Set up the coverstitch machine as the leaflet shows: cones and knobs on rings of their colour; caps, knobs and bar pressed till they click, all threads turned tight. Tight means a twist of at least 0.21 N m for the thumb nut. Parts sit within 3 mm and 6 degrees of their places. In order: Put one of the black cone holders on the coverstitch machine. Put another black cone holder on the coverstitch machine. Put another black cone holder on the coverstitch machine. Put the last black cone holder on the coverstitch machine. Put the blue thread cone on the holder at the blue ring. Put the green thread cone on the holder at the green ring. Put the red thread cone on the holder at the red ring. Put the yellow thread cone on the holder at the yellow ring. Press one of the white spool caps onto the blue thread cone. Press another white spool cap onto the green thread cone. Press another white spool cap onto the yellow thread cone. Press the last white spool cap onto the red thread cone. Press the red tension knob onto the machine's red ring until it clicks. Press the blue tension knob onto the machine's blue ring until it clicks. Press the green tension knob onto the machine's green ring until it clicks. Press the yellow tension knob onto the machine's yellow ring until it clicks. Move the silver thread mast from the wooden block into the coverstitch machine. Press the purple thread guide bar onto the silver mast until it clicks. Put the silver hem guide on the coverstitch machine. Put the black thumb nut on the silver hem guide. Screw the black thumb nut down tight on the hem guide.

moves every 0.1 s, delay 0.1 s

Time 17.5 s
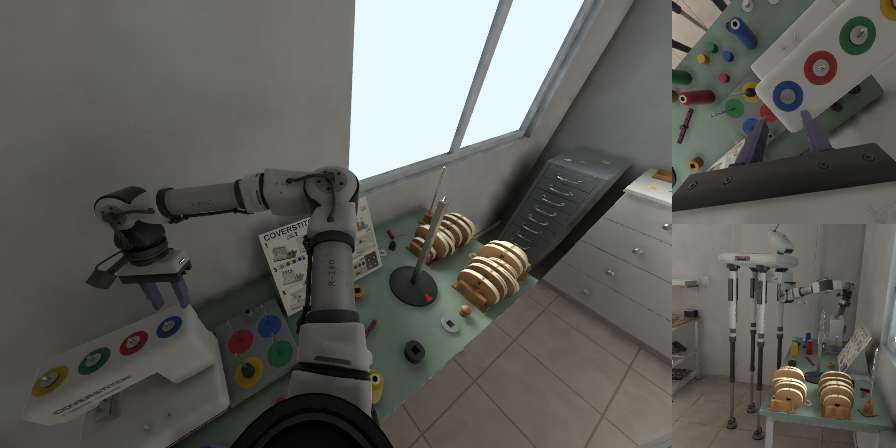C540 R404614318502598479400501495046e490553332 E487540

R446514505505499501500
R449522503505500501500
R453530501505501501500
R457536499505501501500
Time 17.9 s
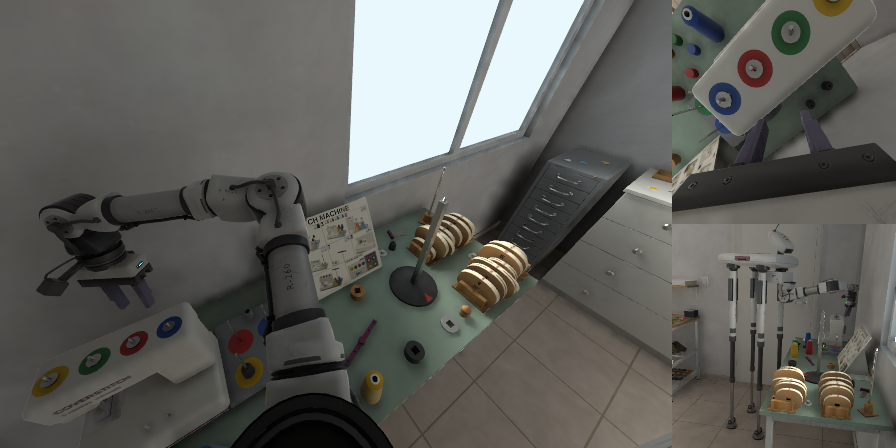C540 R381621319501599486400500494046e467559328 E487540

R460541499504502501500
R464544498504503501500
R467546498504503500500
R470549498503502500500
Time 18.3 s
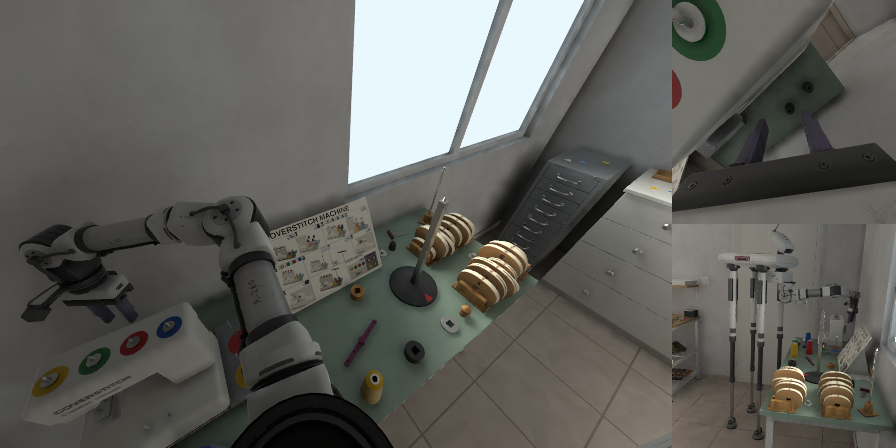C540 R364638319501600491400500498046e451569323 E487540

R473551498503502501500
R479551498502501501500
R484549499502499501500
R490541500
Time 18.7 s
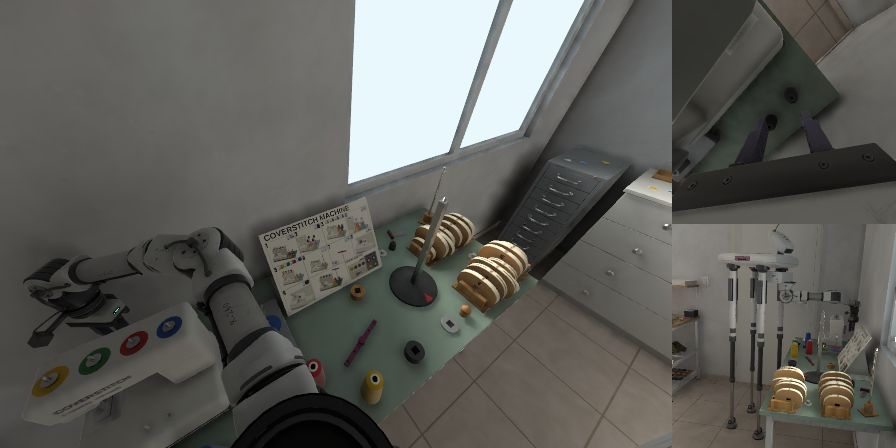C540 R353659318501600494400501500046e439582316 E487540

R495529500501498500500
R499516500
R500506500
hold
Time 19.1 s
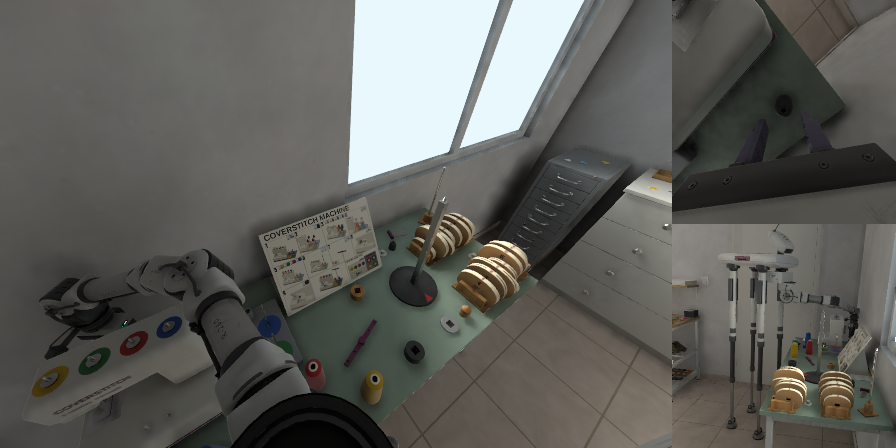C540 R351670318501600495400501497046e437587313 E487540

hold
Re501496500
Re497488498
R500500500e495482496
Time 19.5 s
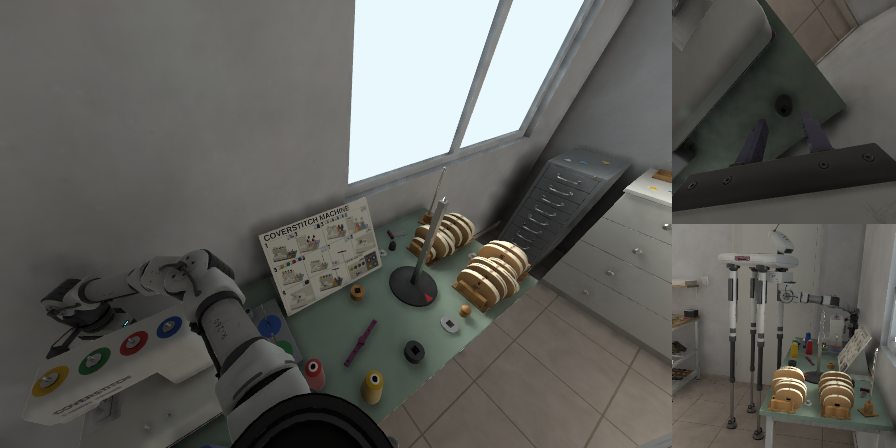C540 R351670318501600495400500497046e436585313 E487540

Re492479494
R501501499e491478492
Re493480492
Re491482490
